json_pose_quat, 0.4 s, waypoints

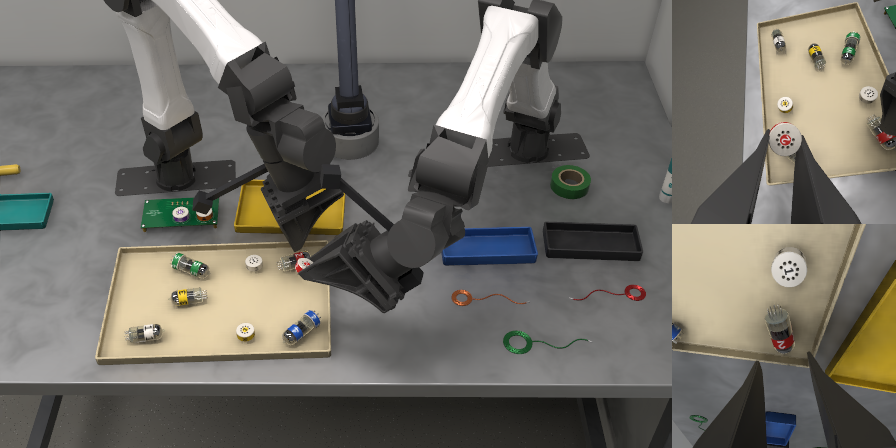R 281 -115 61, 5 31 -95, -96 -24 -13, 39. L 414 -93 136, -4 -76 -65, -91 30 -29, 24. Camera 1167 -111 955, -71 5 -70, 9 100 -2
{"right": {"position": [0.281, -0.115, 0.061], "rotation": [0.142, -0.784, 0.600, 0.075], "gripper": 0.039}, "left": {"position": [0.414, -0.093, 0.136], "rotation": [0.240, 0.484, -0.770, 0.341], "gripper": 0.024}}

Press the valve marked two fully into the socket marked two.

{"right": {"position": [0.284, -0.113, 0.056], "rotation": [0.145, -0.783, 0.601, 0.075]}, "left": {"position": [0.415, -0.093, 0.137], "rotation": [0.241, 0.483, -0.769, 0.344], "gripper": 0.014}}
